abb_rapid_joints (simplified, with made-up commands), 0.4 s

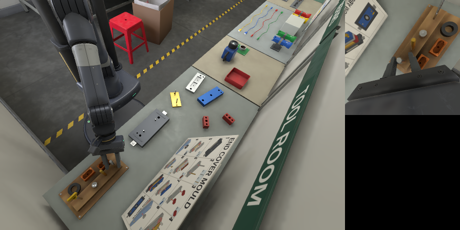R joints 34 24 101 -11 22 16, 470 -296 54, 42 -37 -83, -66 -75 0, 34. Torso joints 356. Base. Camera 711 -314 721, -26 46 -85, 78 62 9
MoveAbsJ [34.1,24.3,100.5,-11.0,21.7,16.0], v10, fine, tool0;
g_MoveTo 34.2;
Set_torso [356.1];
Set_base [0.0,0.0,0.0];

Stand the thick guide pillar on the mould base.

MoveAbsJ [34.1,24.3,100.5,-11.0,21.8,15.9], v10, fine, tool0;
g_MoveTo 0.2;
Set_base [0.0,-0.2,0.0];
